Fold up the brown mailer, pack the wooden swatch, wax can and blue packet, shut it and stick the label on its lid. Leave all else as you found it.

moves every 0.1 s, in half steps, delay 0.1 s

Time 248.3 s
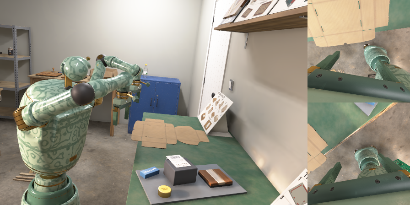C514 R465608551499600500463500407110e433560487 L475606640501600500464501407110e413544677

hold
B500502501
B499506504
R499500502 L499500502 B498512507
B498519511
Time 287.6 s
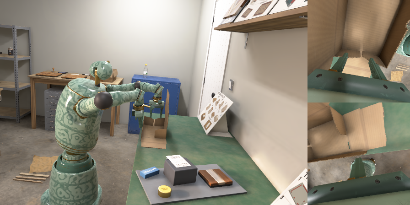C514 R488637615514596524502524403000e442583541 L516643690503600500400503498063e477598750

R500568506501500502500
R513556504501498502500e519516507
R544530498500498506500
R566508500498498508500
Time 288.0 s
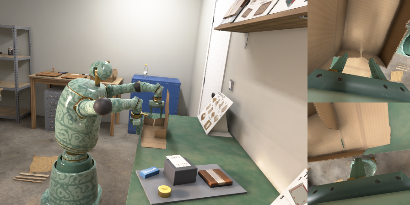C514 R490649615512596525502525403000e446587543 L516643690503600500400503498063e477598750

R570502511492498508500
R567504529485498508500
R559502548483500508500
R547502563481500507500
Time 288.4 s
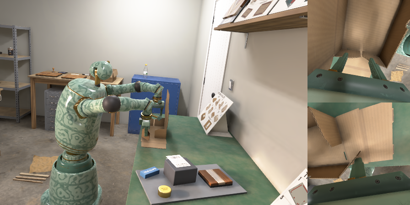C514 R504650619505598519501519402000e459583556 L516643690503600500400503498063e477598750

R528502570481498507500
R509502573482498505500
R490502574483500502500
R471500567485500502500
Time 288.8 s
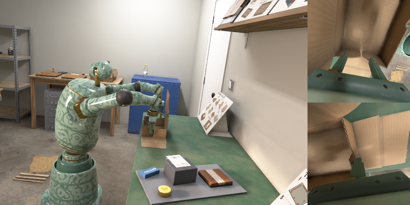C514 R508650634500600505502505400000e469578576 L516643690503600500400503498063e477598750

R451500557493500504500
R456482538498500501540
R494444507501500490540
R523426475502500484540
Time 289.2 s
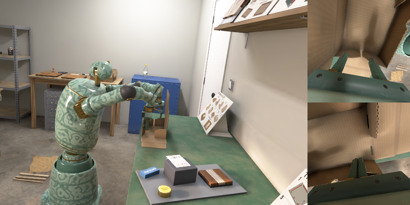C514 R499647644499600499502499400033e468572582 L516643690503600500400503498063e477598750

R530438444504500487520
R531464419502500492500
R530484407504500495500e466506428
R531496403504502495500e466514428
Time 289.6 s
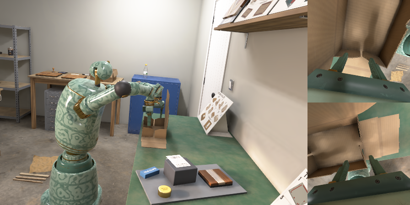C514 R505635631509600502502502400060e460570569 L516643690503600500400503498063e477598750

R531500405504502493500e468526429
R531504403504500495500
R531504405504500495500
R528518412502500494500
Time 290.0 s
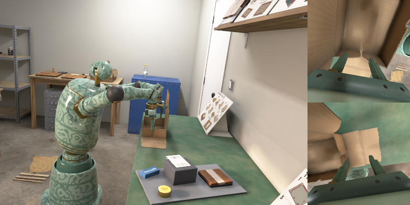C514 R511635610514599506501506400060e453577554 L516643690503600500400503498063e477598750

R522544429502500494500
R514572456
R509590484
R504586501
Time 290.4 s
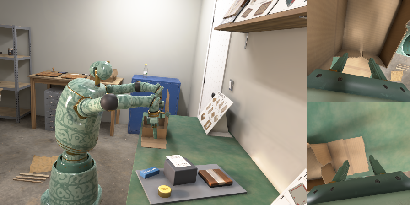C514 R515646597517598507502507400060e452586547 L516643690503600500400503498063e477598750

R500560506
R501536504
R501522504
R502514507
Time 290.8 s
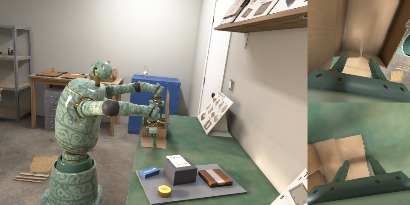C514 R515657597517598507501506400060e454590547 L516643690503600500400503498063e477598750

R503508511
R501508519e508496508
R502508523e509492511
R502508521
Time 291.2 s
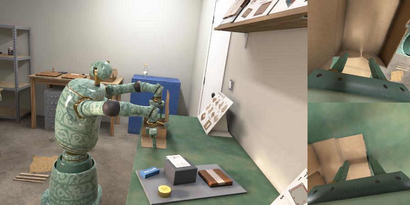C514 R515658599517598506501506400060e455589549 L516643690503600500400503498063e477598750

hold
hold
hold
R501496513
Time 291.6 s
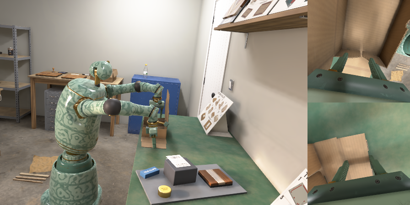C514 R515658600517598506501506400061e455589549 L516643690503600500400503498063e477598750

R501484513502498501500
R502470515
R502460521
R502456530
